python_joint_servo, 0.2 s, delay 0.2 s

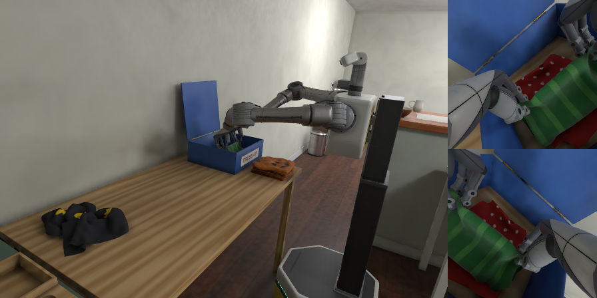R joints 87 45 -100 98 64 -53 78, 701 -99 875, -21 0 -98, 97 12 -21, 0, tips 16 38 135, 25 53 135, 3 55 136, -11 51 131. L joints 78 43 -87 97 59 -63 74, 701 83 876, -21 0 -98, -97 11 21, 0, tips 17 -38 134, 26 -54 136, 5 -54 136, -11 -51 132. Torso joints 699. Base. Camera -110 1571 1426, 46 -84 -31, -86 -50 7
right.servo_j([1.510, 0.782, -1.750, 1.718, 1.109, -0.919, 1.364])
right.gripper.move(0.000)
right.move_thumb(0.016, 0.038, 0.135)
right.move_index(0.025, 0.053, 0.135)
right.move_middle(0.003, 0.055, 0.136)
right.move_ring(-0.011, 0.051, 0.131)
left.servo_j([1.356, 0.744, -1.511, 1.700, 1.035, -1.103, 1.299])
left.gripper.move(0.000)
left.move_thumb(0.017, -0.038, 0.134)
left.move_index(0.026, -0.054, 0.136)
left.move_middle(0.005, -0.054, 0.136)
left.move_ring(-0.011, -0.051, 0.132)
torso.move(0.699)
base.move(0.000, 0.000, 0.000)

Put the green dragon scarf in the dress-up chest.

right.servo_j([1.480, 0.714, -1.757, 1.566, 1.137, -0.866, 1.287])
right.move_thumb(0.023, 0.083, 0.111)
right.move_index(0.018, 0.028, 0.122)
right.move_middle(0.006, 0.040, 0.128)
right.move_ring(-0.011, 0.052, 0.131)
left.servo_j([1.346, 0.681, -1.534, 1.549, 1.051, -1.034, 1.231])
left.move_thumb(0.023, -0.082, 0.111)
left.move_index(0.017, -0.028, 0.122)
left.move_middle(0.005, -0.039, 0.128)
left.move_ring(-0.011, -0.052, 0.132)
torso.move(0.698)
